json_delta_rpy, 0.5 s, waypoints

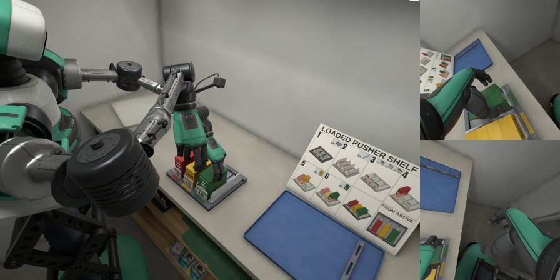R 404 -220 334, 5 16 -99, -5 -99 -16, 51, tips 15 14 124, 24 80 126, 6 80 125, -10 40 66, -22 39 60. L 500 -110 133, -12 -3 -99, -37 93 1, 66, tips 15 -7 124, 24 -88 125, 6 -87 125, -10 -41 61, -21 -40 55. Base. Camera 218 -692 772, 35 72 -60, 92 -39 6

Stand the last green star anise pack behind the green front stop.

{"right": {"position": {"x": 0.1, "y": 0.1, "z": -0.3}, "thumb": {"thumb_x": 0.0, "thumb_y": -0.3, "thumb_z": 0.0}, "index": {"index_x": 0.0, "index_y": 0.5, "index_z": 0.0}, "middle": {"middle_x": 0.0, "middle_y": 0.6, "middle_z": 0.0}, "ring": {"ring_x": 0.0, "ring_y": 0.0, "ring_z": -0.2}, "little": {"little_x": 0.3, "little_y": 0.1, "little_z": -0.5}}, "left": {"position": {"x": 0.0, "y": -0.4, "z": 17.9}, "rotation": {"roll": 0.0, "pitch": 0.1, "yaw": 0.0}, "grip": 0.62, "thumb": {"thumb_x": 0.1, "thumb_y": -2.7, "thumb_z": -0.1}, "index": {"index_x": 0.0, "index_y": 3.1, "index_z": 0.0}, "middle": {"middle_x": 0.0, "middle_y": 2.4, "middle_z": 0.2}, "ring": {"ring_x": 0.1, "ring_y": 0.2, "ring_z": 3.7}, "little": {"little_x": 0.0, "little_y": 1.3, "little_z": 3.8}}, "base": {"forward": 0.0, "left": -0.1, "turn_left": 0.0}}
